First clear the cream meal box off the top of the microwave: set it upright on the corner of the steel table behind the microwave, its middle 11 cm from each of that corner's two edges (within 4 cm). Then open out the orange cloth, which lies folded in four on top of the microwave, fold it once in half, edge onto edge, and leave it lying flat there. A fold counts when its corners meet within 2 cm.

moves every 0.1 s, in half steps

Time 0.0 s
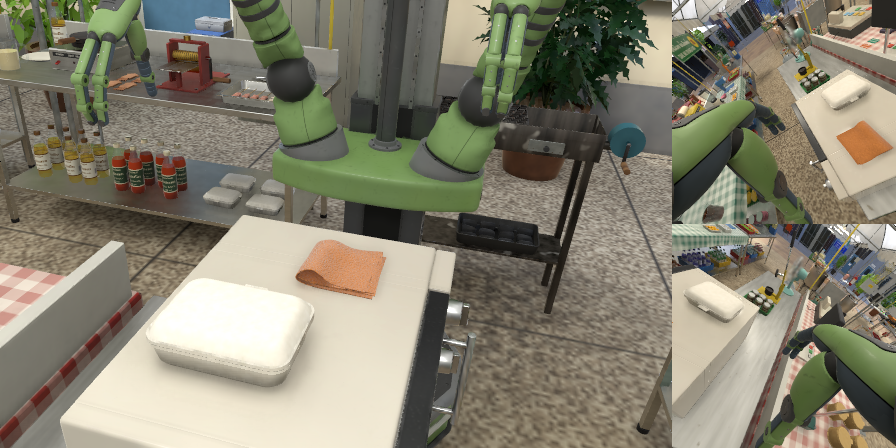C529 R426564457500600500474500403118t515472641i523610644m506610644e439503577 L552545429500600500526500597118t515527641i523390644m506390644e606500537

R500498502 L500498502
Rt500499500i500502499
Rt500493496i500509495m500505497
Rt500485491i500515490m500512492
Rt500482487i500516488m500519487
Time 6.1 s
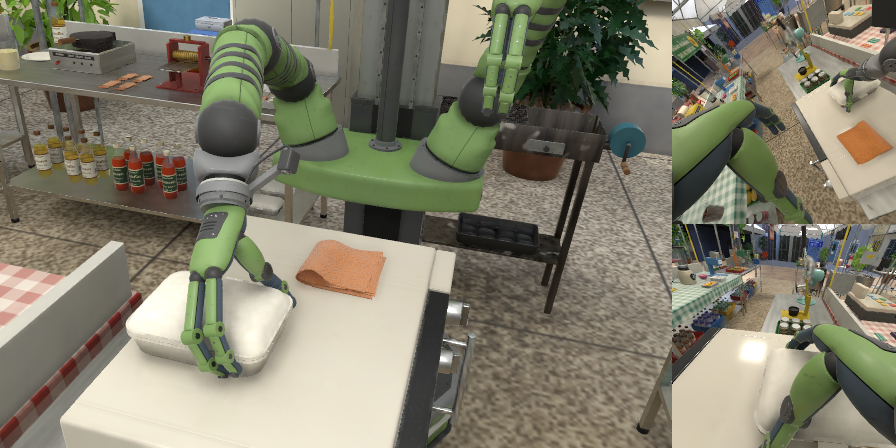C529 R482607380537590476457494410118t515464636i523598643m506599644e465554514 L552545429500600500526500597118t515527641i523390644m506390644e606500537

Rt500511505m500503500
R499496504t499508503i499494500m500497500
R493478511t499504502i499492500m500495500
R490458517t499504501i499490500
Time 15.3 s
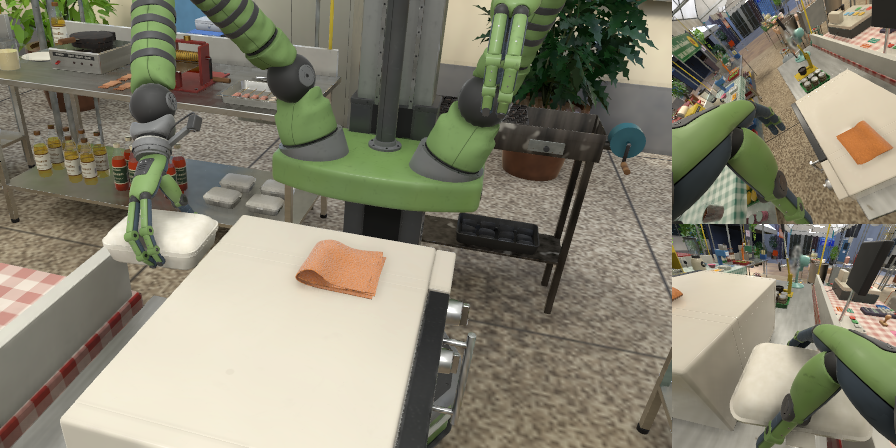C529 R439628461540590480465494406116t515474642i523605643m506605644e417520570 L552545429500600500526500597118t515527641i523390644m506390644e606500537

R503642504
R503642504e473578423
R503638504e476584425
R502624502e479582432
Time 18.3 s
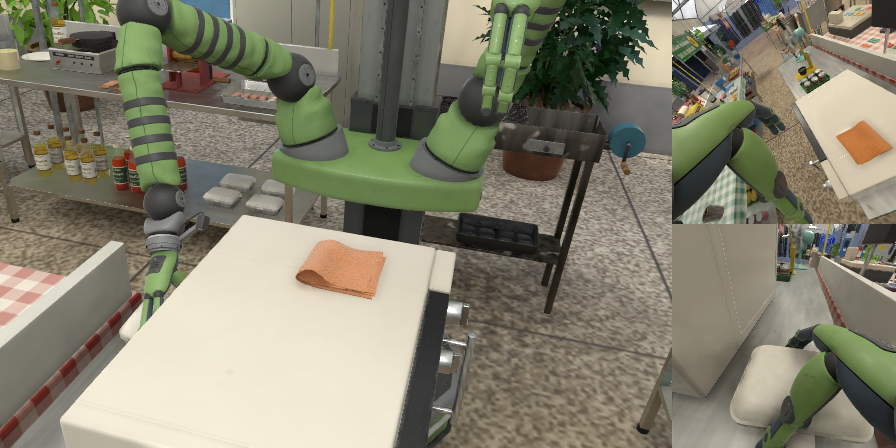C529 R439674461539590480465494406118t515468639i523616641m506616641e409547547 L552545429500600500526500597118t515527641i523390644m506390644e606500537

hold
Rt500499499
hold
hold
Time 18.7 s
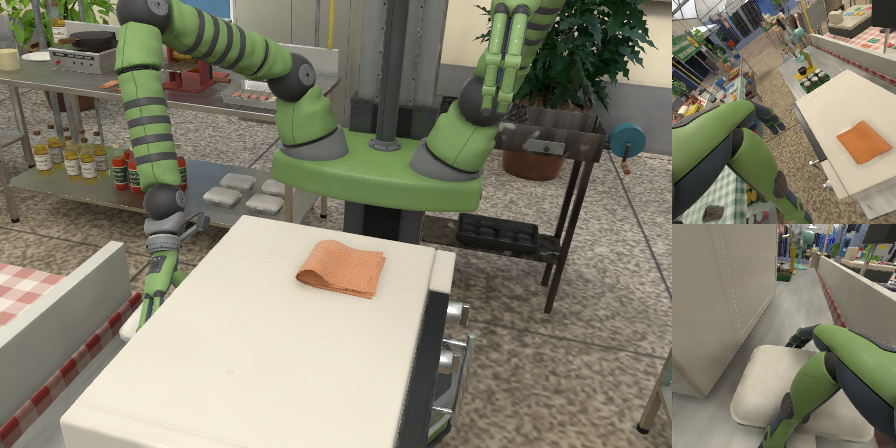C529 R439674461539590480465494406118t515464636i523618639m506619639e409547547 L552545429500600500526500597118t515527641i523390644m506390644e606500537

hold
Rt500501500
Rt500501500
R497488505 L500502502498500502500t500495502i500505500m500506500
R487468508 L498508498499498504500t500490502i500511500m500511500
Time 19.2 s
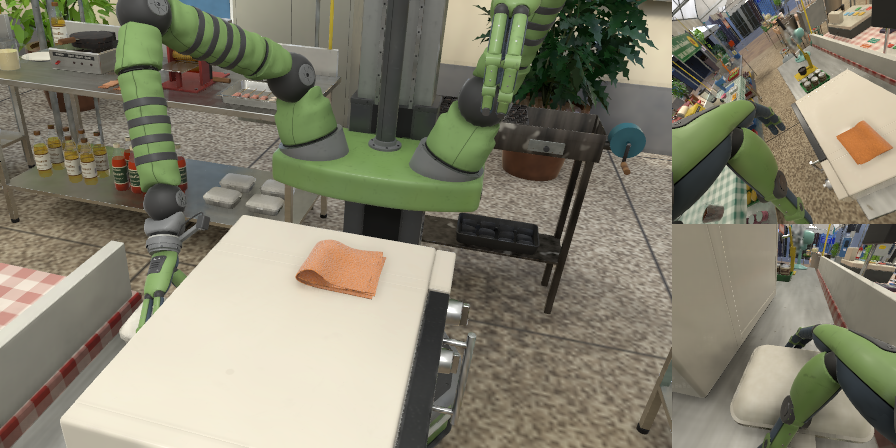C529 R439673461539590480465494406118t515465637i523619639m506619639e409547547 L552545429500600500526500597118t515527641i523391644m506391644e606500537

R476438513t500499500 L494516497497498508500t500489502i500512500m500512500
R466408519 L489524493497496510500t500491503i500512500m500512500
R472384518500498502500t500507504i500495503m500494503 L487532492496496515500t500491501i500512500m500512500
R487370512503498506500t500511506i500489505m500488505 L484540488494494517500t500491500i500512500m500512500
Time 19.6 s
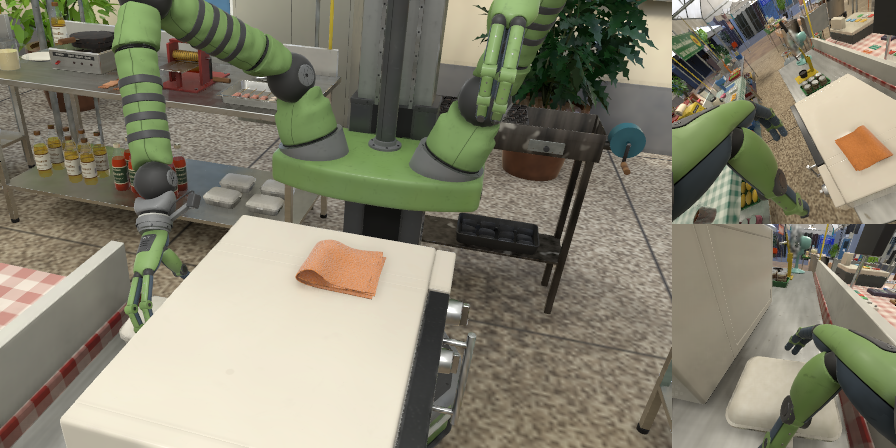C529 R435661464539590480465494406118t515465637i523618640m506618640e408538556 L550549427495600499524503597093t515515645i523407644m506407644e606500537

R510364501503498508500t500509504i500488504m500488504 L482546486494494519500t500495498i500512500m500512500
R527362490505498509500t500508503i500489502m500489502 L480550485495492521500t500497498i500512500m500512500
R538364483505498509500t500509501i500490500m500489500 L479552483493492523500t500498498i500512500m500512500
R543364478505498509500t500506501i500487500m500488500 L477552483493492523500t500493499i500512500m500512500
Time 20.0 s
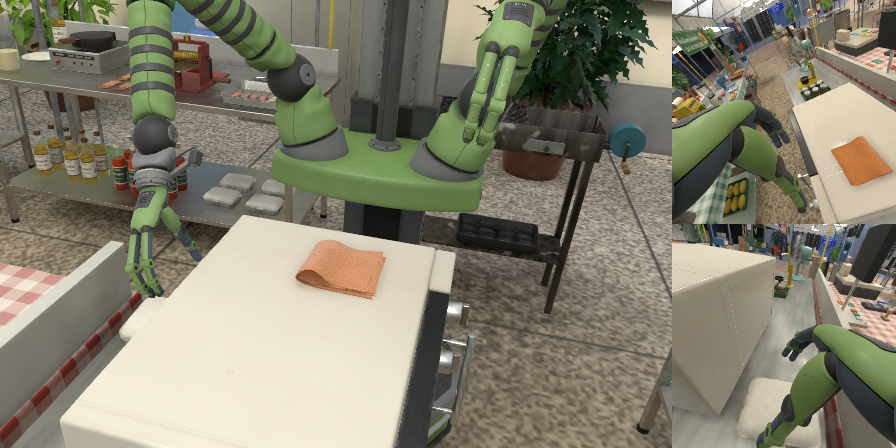C529 R437639463535592482467495406110t515478642i523603644m506602644e418522563 L546557424484599495520508598072t515509643i523422644m506422644e607500536

R547366475506498511500t500505500i500487500m500488500 L480554485493492523500t500491502i500505500m500506500
R551366471506498511500t500504502i500487500m500488500 L478554485493492523500t500490502i500505500m500505500
R552368467508498511500t500509502i500488500m500488500 L478554485493492523500t500489502i500503500m500503500
R555370462508498511500t500515502i500495500m500495500 L478554485493492523500t500489501
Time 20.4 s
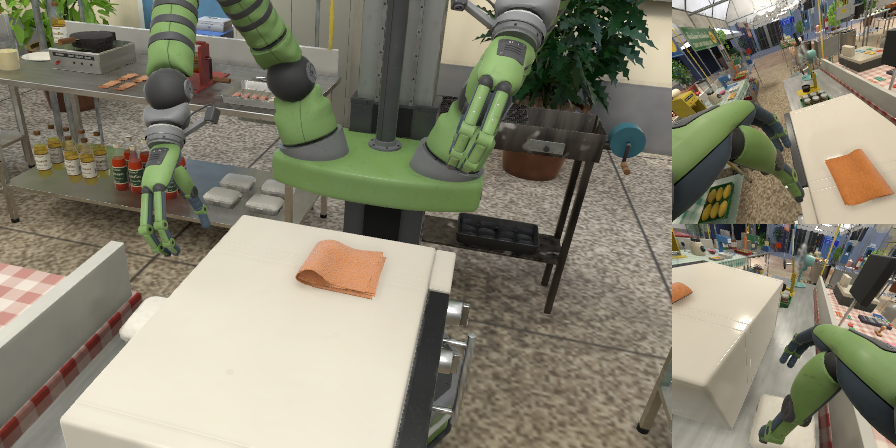C529 R444618458530594486468496405087t515485644i523587643m506587644e434509567 L542566421471595490514514598054t515499646i523430644m506430644e607501535

R561378457508498513500i500496500m500495500 L478554485493492523500t500489501i500502500
R570384452506496513500t500506498 L478554485493492523500t500499500i500503500m500502500
R584400446506496515500t500507499e576482480 L478554485493492521500t500492501i499507498m500504499
R599418442508496515500t500496499i500498500 L476554485493494521500t500497500i500499500m501500500
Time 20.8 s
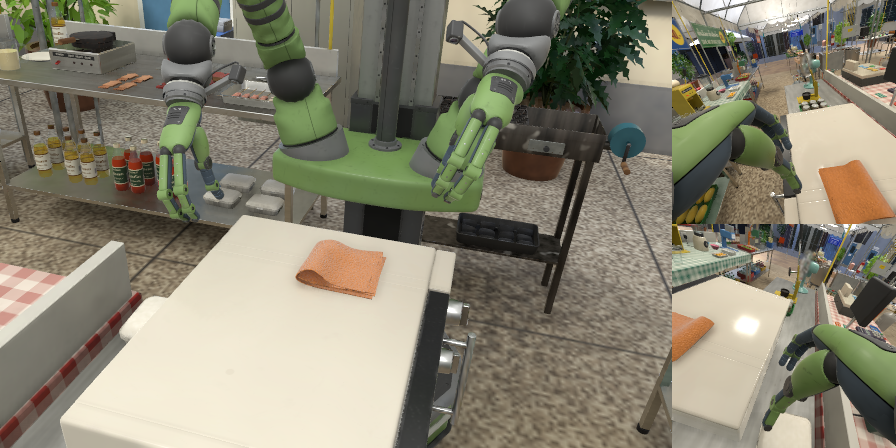C529 R455599451523597490470498405072t515495644i523583643m506582644e448503567 L537574418460590485507519598043t515491646i523434644m506433644e606502532

R611444439508498515500t500503501i500495500m500498500 L476554483493494521500t500493501i500502500m500501500
R621466437508498515500t500503500i500499500m501500500 L476554483493492523500t500499500i501496501m500498501
R627488436506498515500t500506501i500498500m500498500 L477554483493492523500m500499500
R629500438506496513500t500511502i500495499m500497499 L476554485493492523500
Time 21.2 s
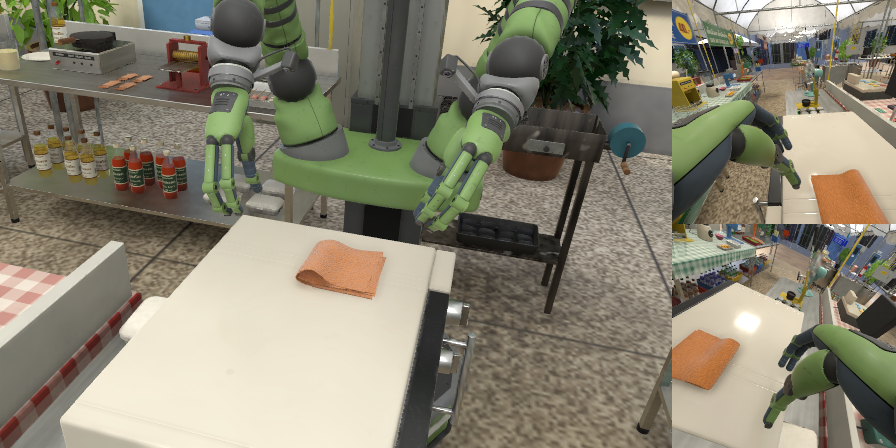C529 R471592442516599495471500404068t515498645i523580644m506582644e462504558 L533582415451585481502523597038t515486647i523433644m506432644e602504527

R627508438506498513500t500501500i500502500m500501500 L478554485493492521500i500499500
R627512438508498513500 L478550487495492521500
R627512440508498513500 L480546489494494519500
R623512443506496513500 L483538490496494517500
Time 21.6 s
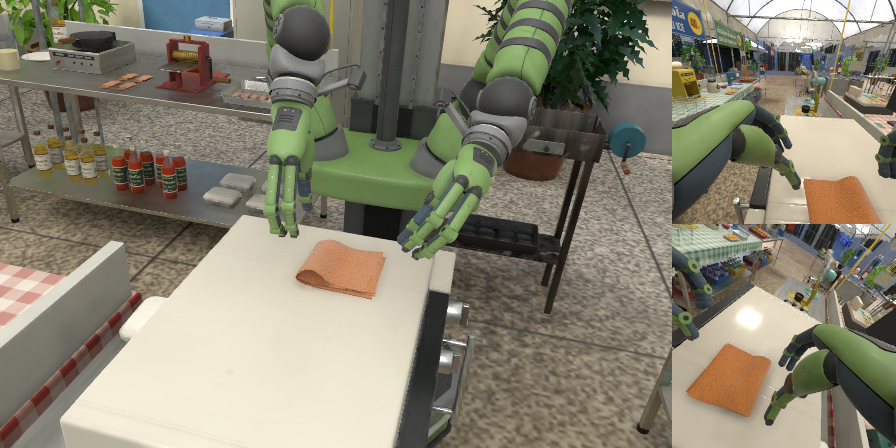C529 R494594430508600500473502404067t515500645i523582643m506582644e478511546 L528592411441577475494526596040t515486647i523432644m506432644e598507522

R610510449506496511500t500499500 L485532492496496513500
R585508460503498510500 L487522494497496510500
R557506474 L492516497497498506500
R529502488
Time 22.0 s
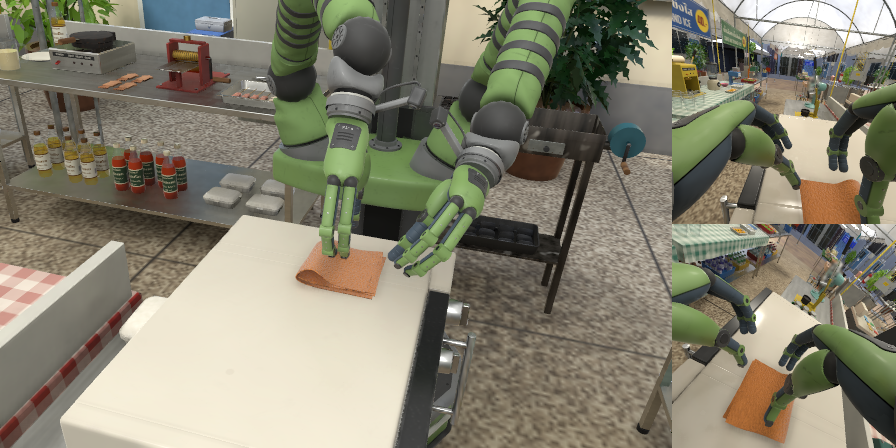C529 R509596422502600503474504404068t515499645i523582643m506582644e490519537 L526596409436572473490527596040t515486647i523432644m506432644e595509518

hold
hold
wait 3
L497496505
R497498505 L497494505
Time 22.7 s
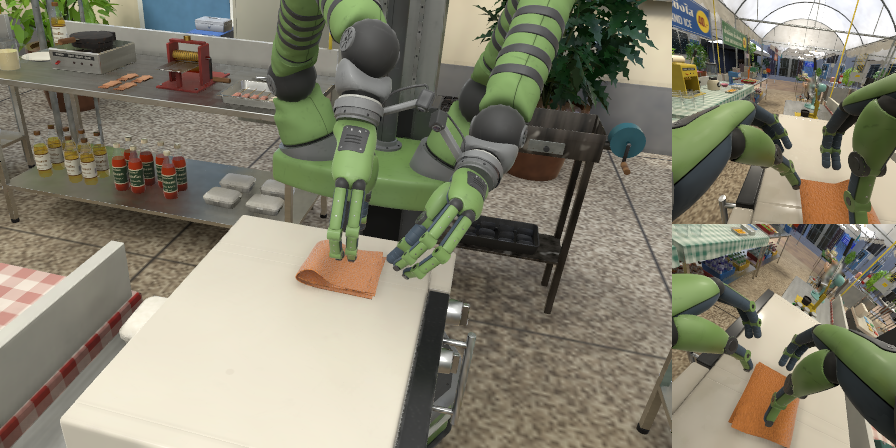C529 R511596422501600503474503404068t515499645i523582643m506582644e491520537 L526597409436572472489527596040t515486647i523432644m506432644e595509518

hold
hold
hold
R500516502500500502500 L489512510
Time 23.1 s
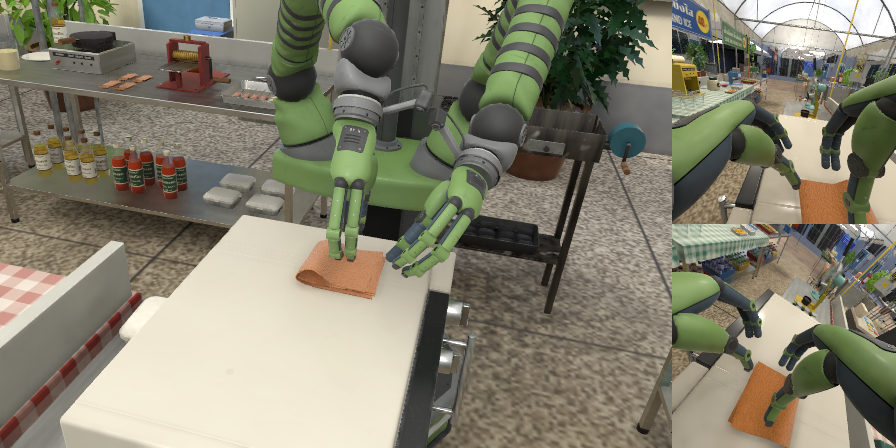C529 R510596422501600503474503404068t515499645i523582643m506582644e490520537 L526596410436572472489528596040t515486647i523432644m506432644e595509518

R502532502 L480526517
R504544501500498502500 L476538519
R502544502 L482540517
R503538504 L489536510
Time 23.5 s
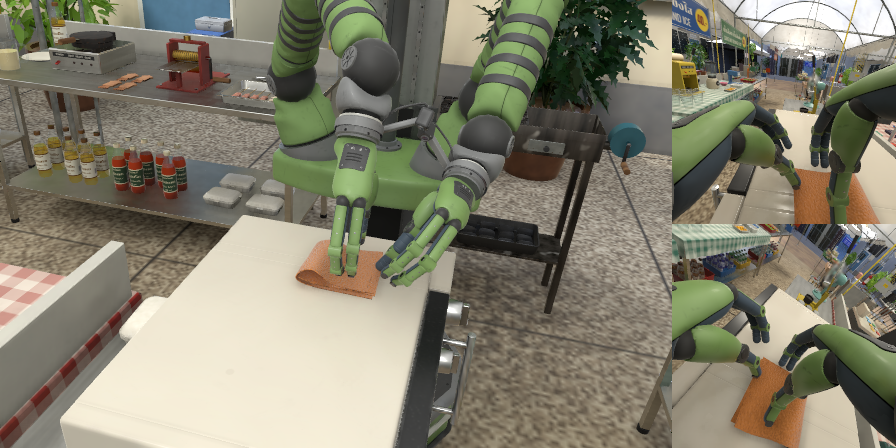C529 R511603422500600503475503403068t515499645i523582643m506582644e492521535 L523602412436572472490527596040t515486647i523432644m506432644e592510517

R501534504500500500500 L495534507
R501522504 L499522504
hold
R498502502
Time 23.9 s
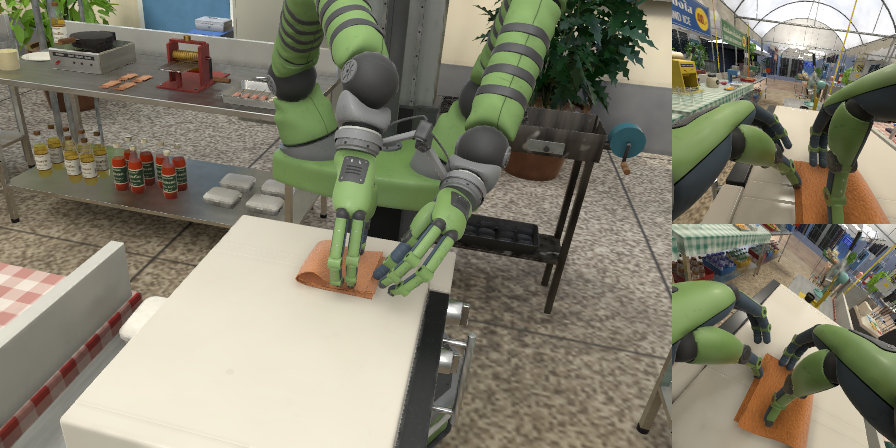C529 R511606422500600503474503403068t515499645i523582643m506582644e493522535 L523606412436571472489528596039t517486647i523432644m506432644e591511515

Lt498501499
hold
L498502502t497502499
hold
R499500504t500501500i500499500m500499500
R501502506502500500500t500506501i500496500m500498500 Lt497503499
R501502508t500511502i500493499m500496499 Lt496503499
R501502510504500499500t500512502i499492499m500495499
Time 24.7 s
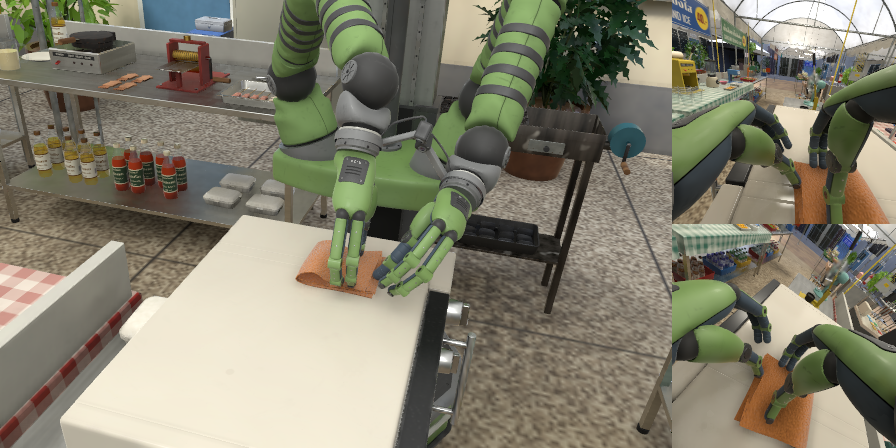C529 R511607422500600504475503403061t515504646i523579643m506580643e493522535 L522606412436571472489527596039t516485646i523432644m506432644e591512514

R501502510t500511502i499492499m500494499 Lt496504499
R501500510t500510501i500493500m500494500
R501500510t500509501i500493500m500494500
R501500510t500509501i500494500m500495500 Lt496504499
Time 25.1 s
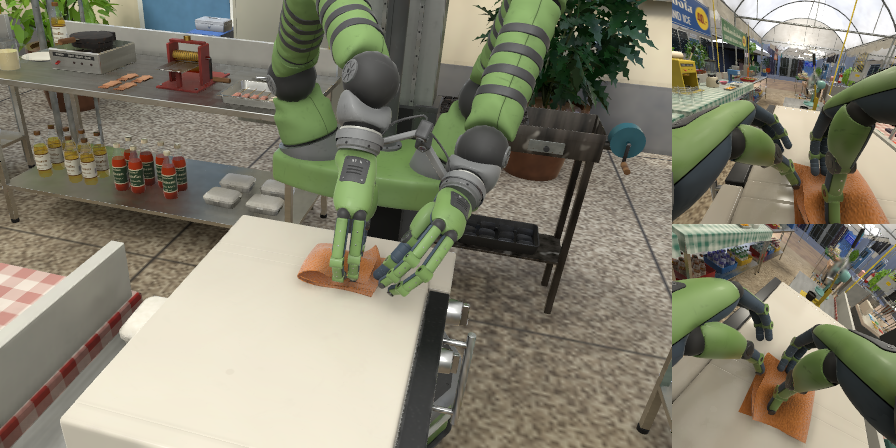C529 R511607423500600505475505403043t515514647i523570643m506573643e493522535 L522606412436571472489527596039t515486646i523432644m506432644e591512514

R499500510502500498500t501509501i500494500m500495500
R499502510t501509500i500495499m500495500
R499502510t501508500i500495499m500495500 Lt496504499
R501502510502500500500t501508500i500495499m500495500
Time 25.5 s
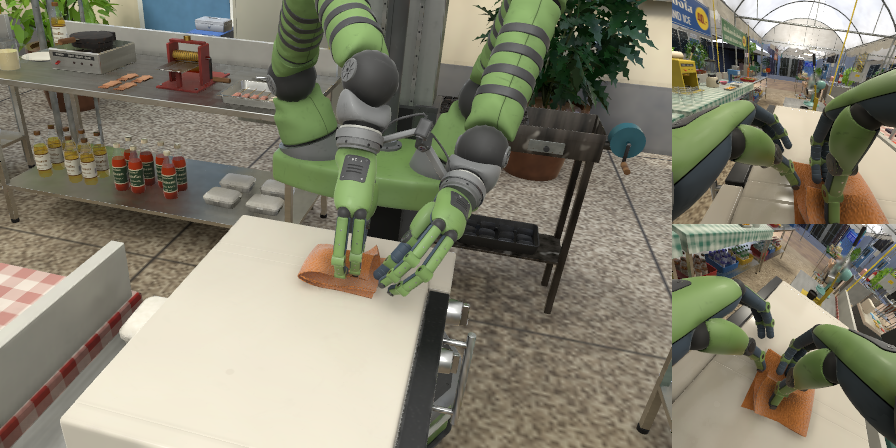C529 R512607425501600506475506403031t515520647i522564642m506567643e492521536 L522605412436571472489527596040t515486646i523432644m506432644e591512514

R501500510t500509500i500495500m500495500
R501500510502500500500t500509500i500495500m500495500
R499500510502500500500t501509500i500496500m500495500
R499500510504500499500t501508500i500496500m500495500
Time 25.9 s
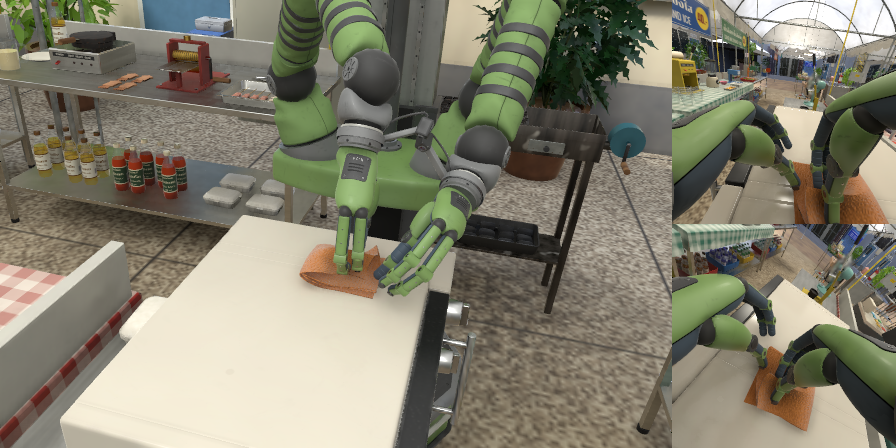C529 R512607426501600507475507403018t515526647i522558642m506561643e492521536 L522605412436571472489527596040t515487646i523432644m506432644e591512514

R499500508t501508500i500495500m500495500
R501500508504502499500t500507500m500496500
R501500508t500508499i500495499m500496499
R501500510504500497500m500496499
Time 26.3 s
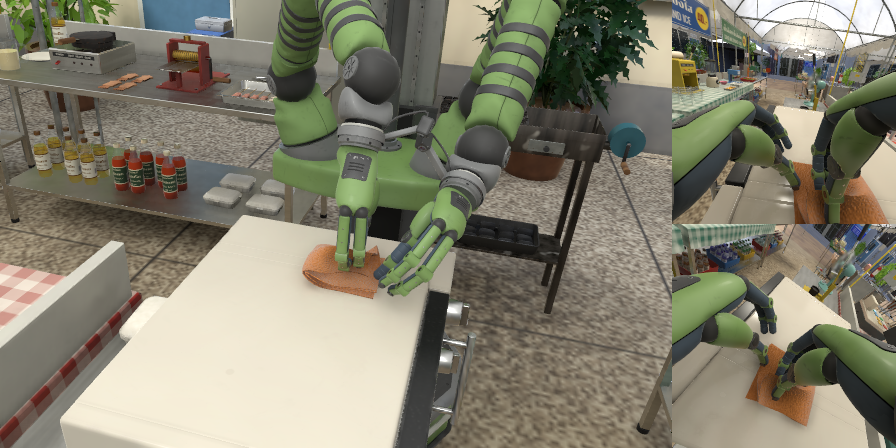C529 R512607427502600509474509404008t515531647i522553642m506556643e492521536 L522605412436571472489527596040t515487646i523432644m506432644e591512514

R499500510504500497500t501508499i499496499m500496499
R499500510t501507500i499496500m500495500
R501500510504500499500t501508500i499494500m500495500 Lt497504499
R501500510504500499500
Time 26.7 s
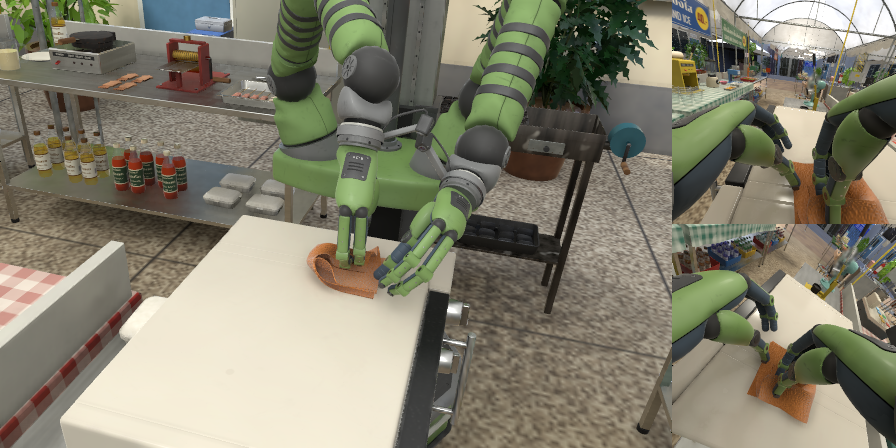C529 R513607428503599511475511404003t515534646i522552642m506553643e491521536 L522605412436571472489527596040t515487646i523432644m506432644e591512515

R501500510504500499500t501509499i499494498m500496499
R499502510i499494498m500496499
R497498508501500496500
R493490505498500488500t501510499m500496499
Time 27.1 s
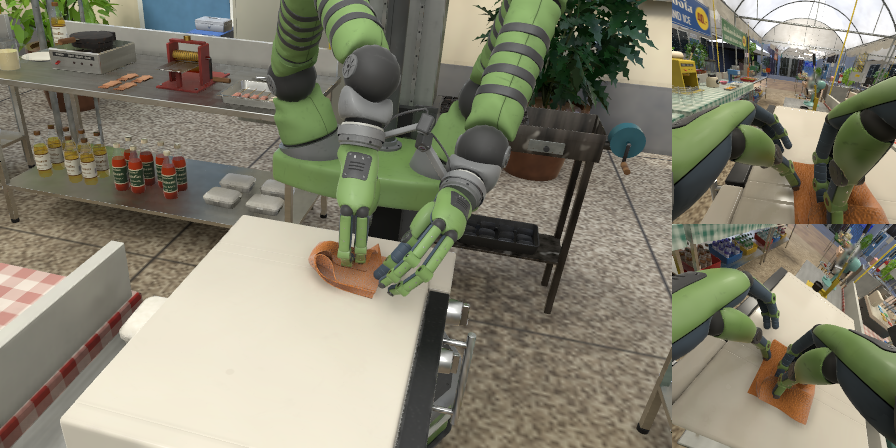C529 R513607430503599513475513404003t515533646i522550643m506552643e491520536 L522605412436571472489527596040t515487646i523432644m506432644e591511515

R486480500495500480500t501511499i499494498
R477468495492500471500m500496499
R475460493491500465500m500495498
R471458494491500461500i499493497
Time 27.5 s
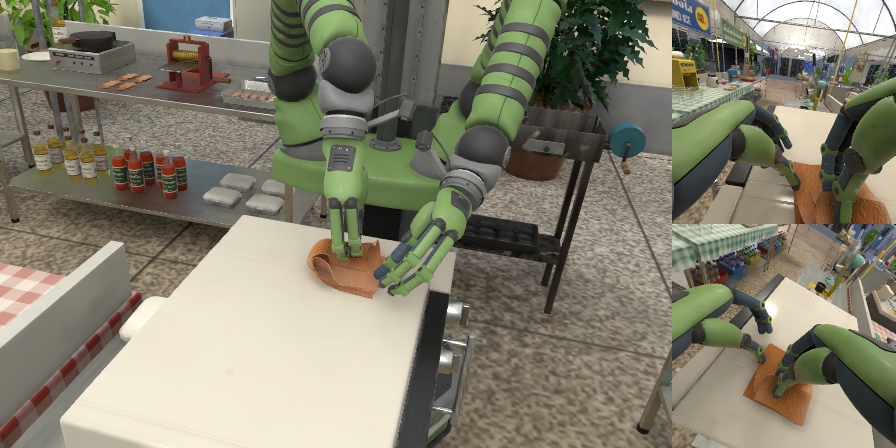C529 R512604429514598511476514404002t515533646i522550643m506551644e482518538 L522605412436571472489527596040t515487646i523432644m506432644e591512515

R475462495491500463500
R479468497492500471500
R486476498493500479500
hold
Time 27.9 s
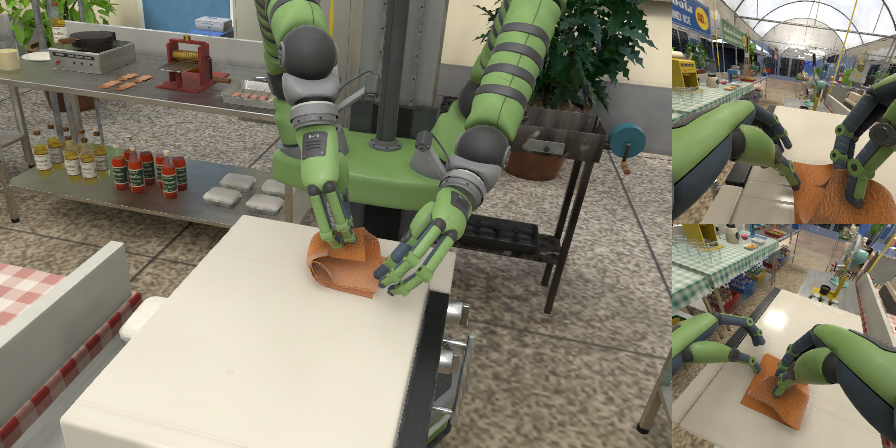C529 R509597428534594505479513403002t515533646i523550643m507551643e471516539 L522605412436571472489527596040t515487646i523432644m506432644e591511515

Lt497503499
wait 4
R500500502
hold
hold
R500498502
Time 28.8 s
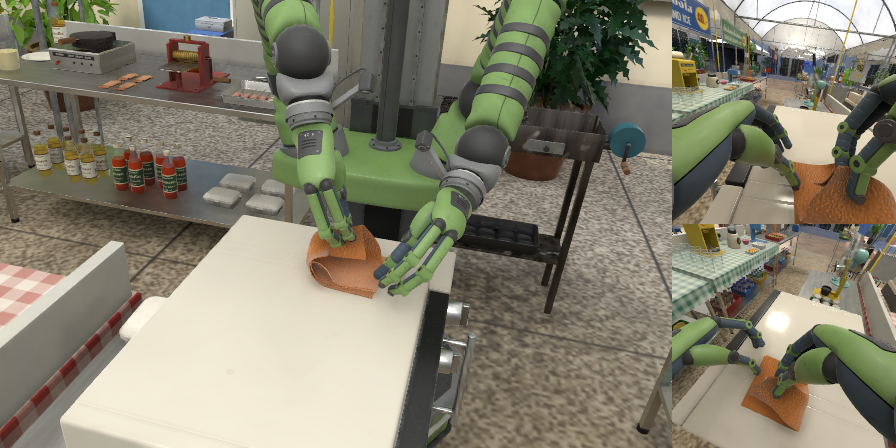C529 R508597427536593505480513403002t515533646i523550643m507551643e469516540 L522605412436571472489527596040t515487646i523432644m506432644e591511515

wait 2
L507488507t498503500
L516474514
R494496503499500494500 L520472532
R486494504496500486500 L521476550t500499500
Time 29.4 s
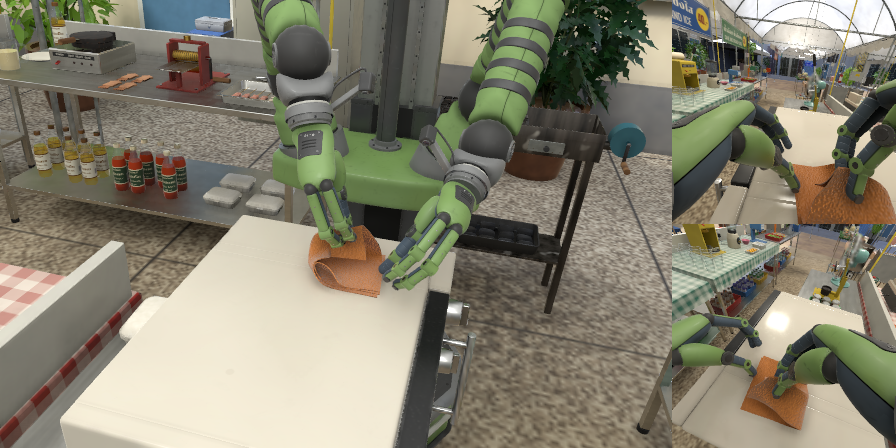C529 R509597427537593505480513403002t515533646i523550643m507551643e469516540 L524603414436572472489527596043t513490646i523432644m506432644e593510517

R474492504493502477500 L512490561t501498500e507474537
R466494505492502469500 L502498562t502497500e498480533
R464492505491500463500 L486508548
R464492505491500463500 L476516532
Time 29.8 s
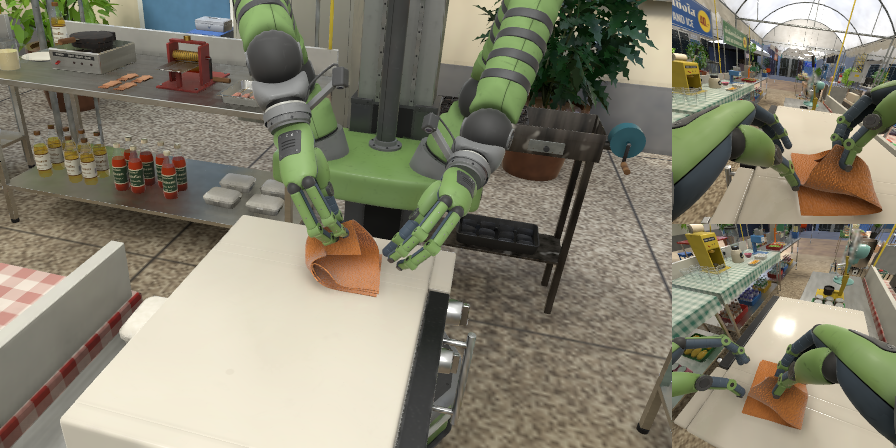C529 R505596427550587501481512403002t515533646i523550643m507551643e458517541 L525602423436572472489528595040t515487646i523432644m506432644e594506523

R468492504492500469500 L476522517
R476492503493500477500 L481524509
R486494504 L491518505
R494496503497500492500 L497510505
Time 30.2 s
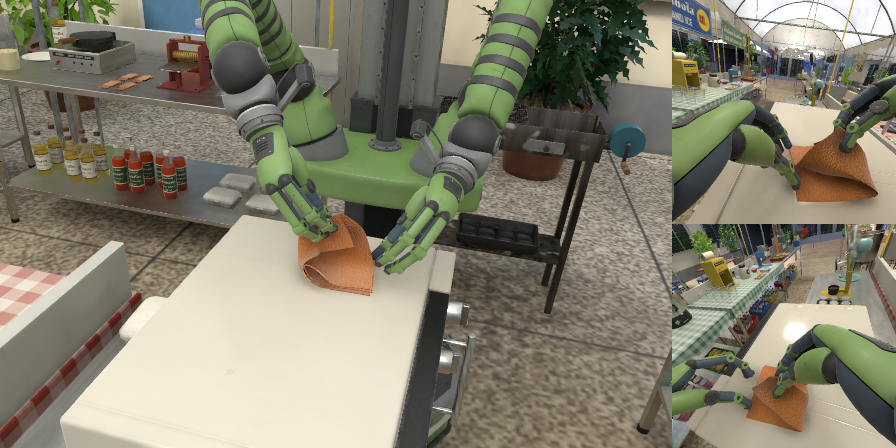C529 R501594427562578497483511402002t515533646i523550643m507551643e446520542 L522606425436572472489528596040t515486646i523432644m506432644e590507522

hold
Lt499501500
hold
Lt498502500
L498496502
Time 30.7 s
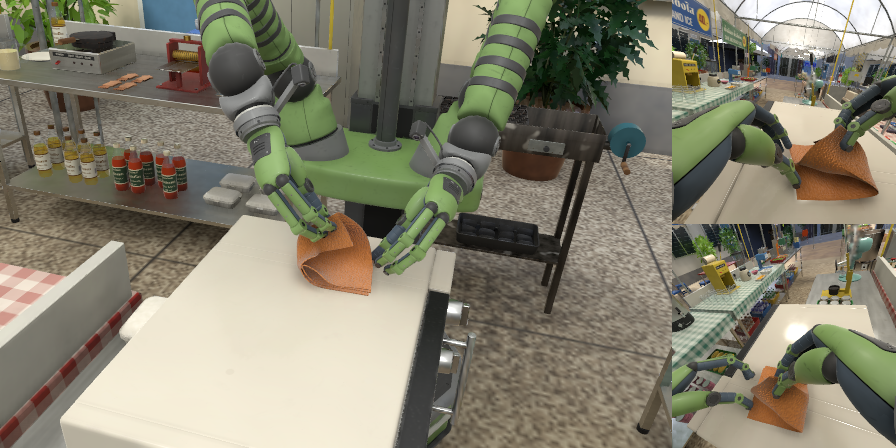C529 R501594427564577497483510402002t515533646i523550643m507551643e445520543 L522606425436571472489527596039t516485647i523432644m506432644e590507521

L494482503
L487478506t498503499
L475484509
L473500512t500500499
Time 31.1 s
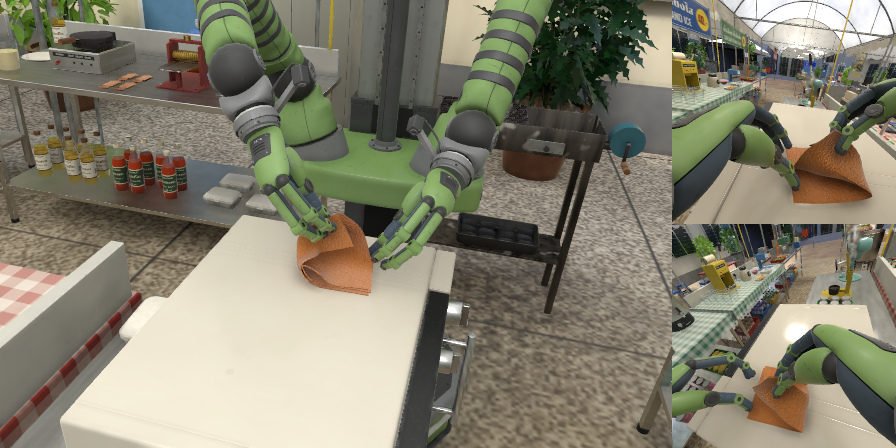C529 R501594427563577497483510402002t515533646i523550643m507551643e445520543 L520604426436572472490527596041t514487646i523432644m506432644e590506523

L479516509t501499500
R496498503499500496500 L491520505
R487496506498500488500
R471496508495500478500 Lt500501500
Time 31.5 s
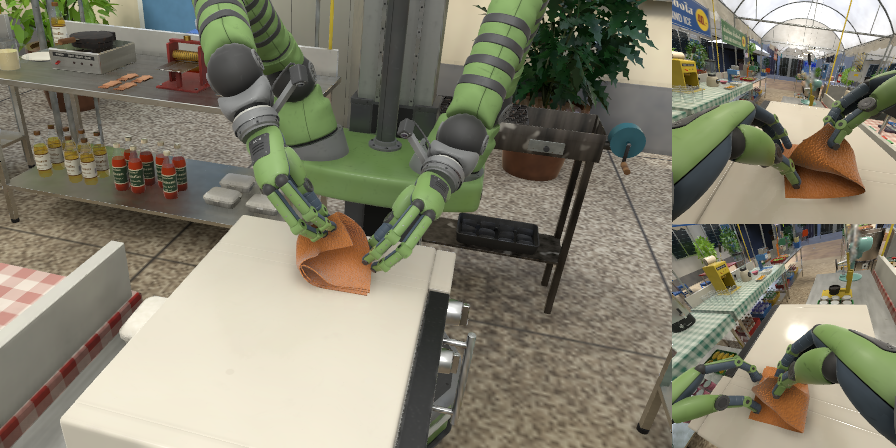C529 R501594428565576497483511402002t515533646i523550643m507551643e444521543 L518606426436572472489528596039t516486646i523432644m506432644e587507522

R455494510492500469500
R445496512489500461500 Lt498502500
R441500514488500457500i499493498
R441506514488500453500 Lt497503500
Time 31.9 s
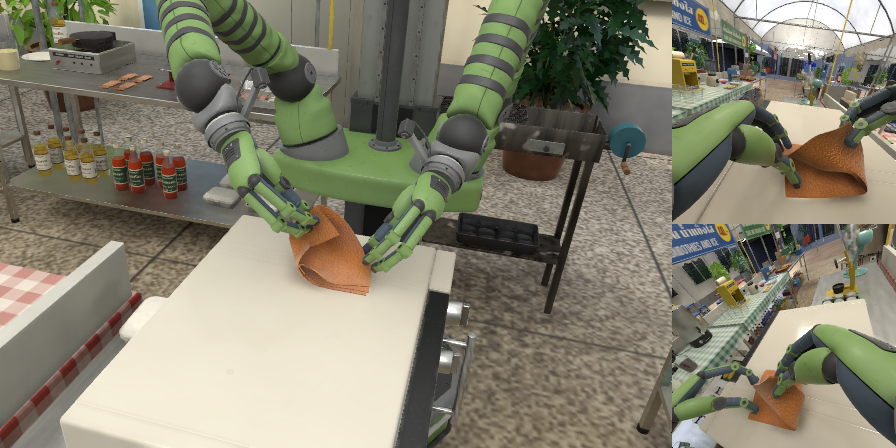C529 R494593429578562494485509401002t515533646i523550643m507551643e427529545 L518606426436572472489527596039t517485647i523432644m506432644e587507522

R442514516488500453500
R442520516488500453500t501512499 Lt496503499
R442526516488500453500
R444530516488500455500
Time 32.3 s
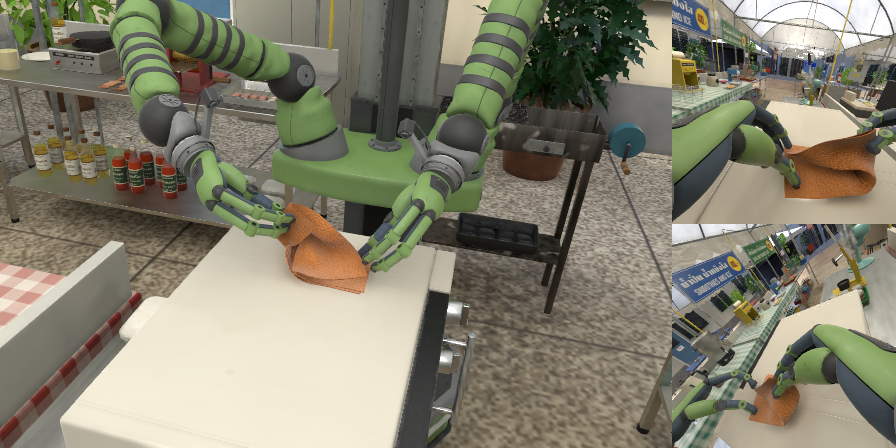C529 R485595431591540490487505401002t515533646i523549643m507551643e406550549 L518606426436571472489527596039t516486647i523432644m506432644e587507522

R448534515490500459500m499495498 Lt497503499
R452536515491500465500 Lt497504499
R457538514492500471500
R459538514493500475500
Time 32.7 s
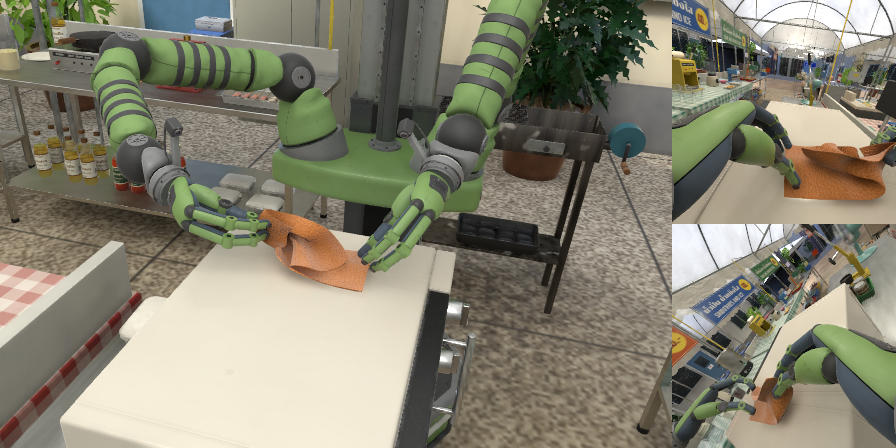C529 R478599433597521489488503401002t515533646i523549643m506551644e394573553 L517606426436571472489527596039t515486646i523432644m506432644e587507522

R463536511495500476500 Lt496504499
R473528510496500482500t501512499i499493497
R485516506m500495498 Lt496504499
hold
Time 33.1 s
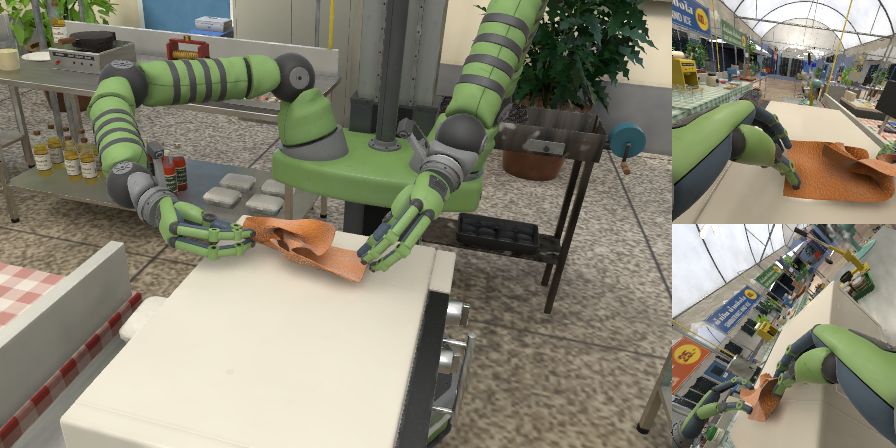C529 R472604434599508488488501401001t514534646i523549643m506550644e391587556 L517606426436571472489527596040t515486646i523432644m506432644e587507522

Rt502512499m500495498 Lt496504499
Ri498493497
hold
hold
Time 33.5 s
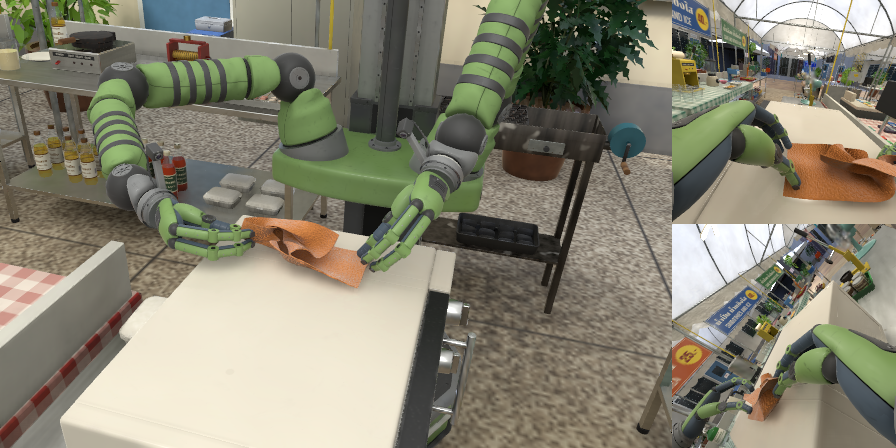C529 R472605434599507488488501401000t514534646i523549643m506550644e390587556 L517606426436571472489527596040t515487646i523432644m506432644e587507522

hold
hold
Lt495504499
hold
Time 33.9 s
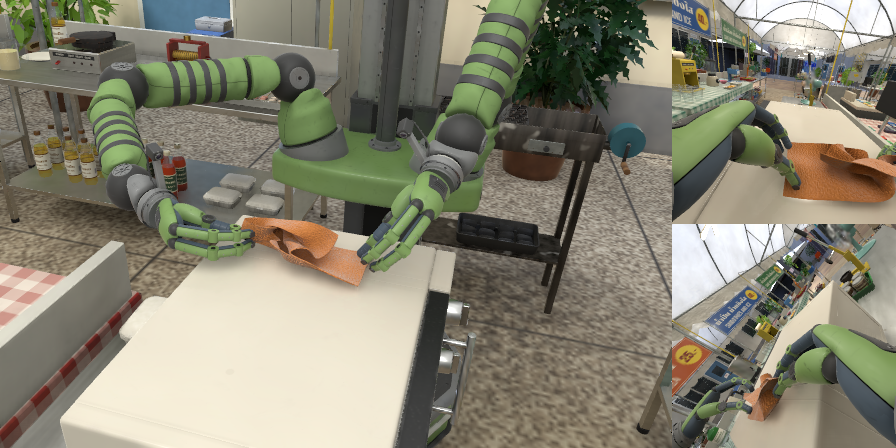C529 R472605434599508488488501401000t514534646i523549643m506550644e390587556 L517606426436571472489527596040t515487646i523432644m506432644e587507522

hold
hold
Rt501510500i499494498m500496498
Rt501499501i500503500m500504499 Lt495504499
Rt501484501i500516501m500513500
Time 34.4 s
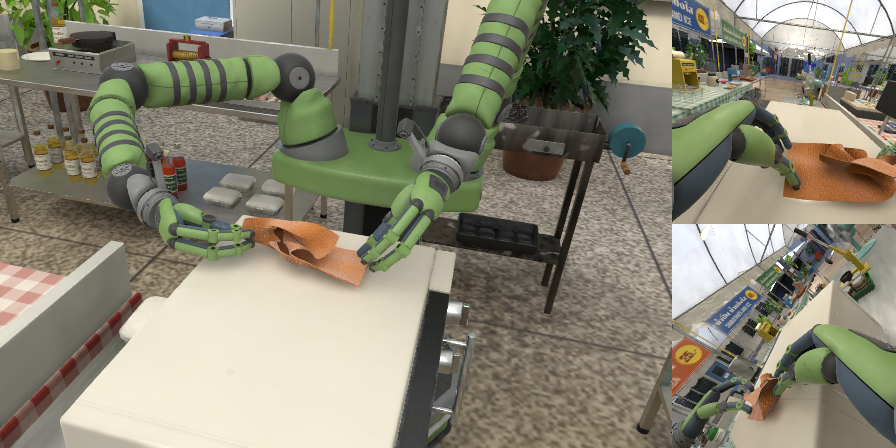C529 R472605434599508488488501401002t514534647i523551644m506552644e390587556 L517606426436571472489527596040t515487646i523432644m506432644e587507522

Rt501477500i500521500m500516499
Rt500478499i500519500m500515500
Rt500488499i500509500m500510500
hold
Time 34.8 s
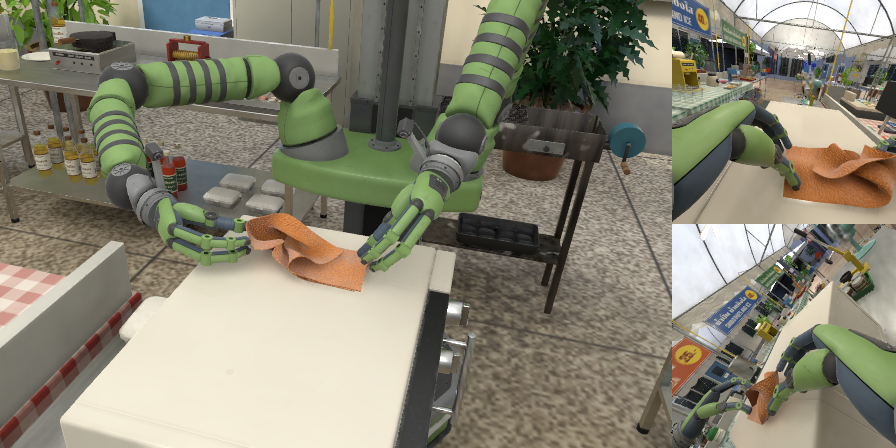C529 R472605434599508488488501401044t515511646i523571644m506570644e390587556 L517606426436571472489527596040t515487646i523432644m506432644e587507522

R502498502t500499500
R494496503
R475490507
R459480512501500504500
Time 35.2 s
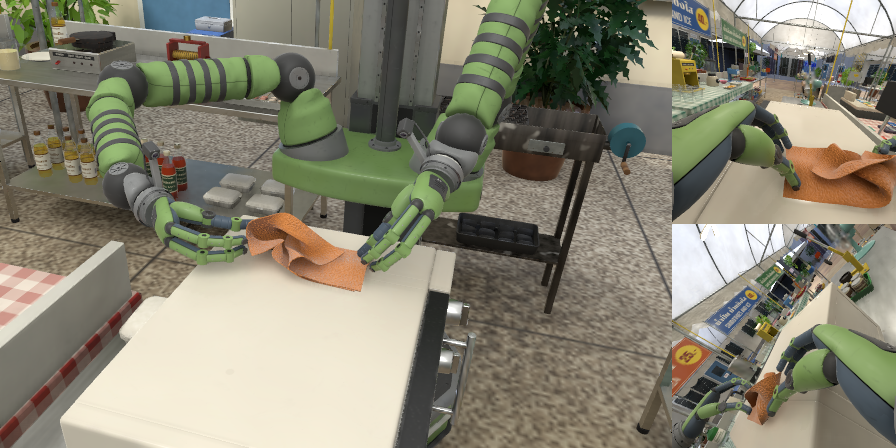C529 R471604435599508488488501401045t515511646i523571644m506571644e390587556 L517606426436571472489527596041t515487646i523432644m506432644e587507522

R452464515504500516500 Lt495503499
R461452513508500527500t500496500i500504500m500505500
R479444509509500539500t500494499i500506500m500507500
R497444505512500545500t500494499 Lt496503499
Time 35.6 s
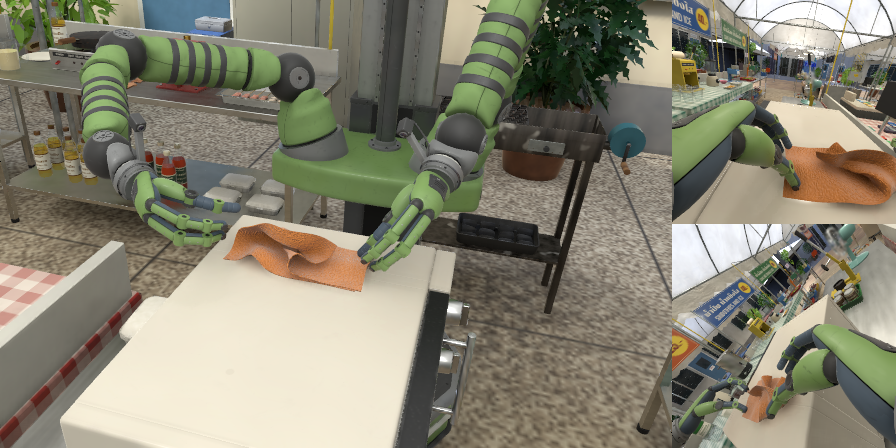C529 R463598437597523489488503401054t515506646i523576644m506576644e391571559 L517606426436571472489527596040t514487646i523432644m506432644e587507522

R506446501512500547500
R512450498512500547500
R518452498510500547500
R524456497510500547500
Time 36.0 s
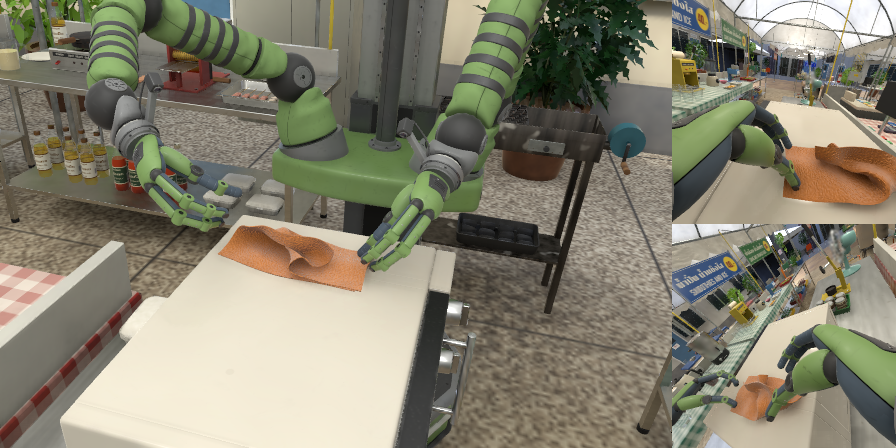C529 R464593436589545491487507401058t515505646i523577644m506578644e401546558 L517606426436571472489527596040t515487646i523432644m506432644e587507522

R530462496510500547500
R535468493510502547500
R545478492508502547500
R553484491508502547500
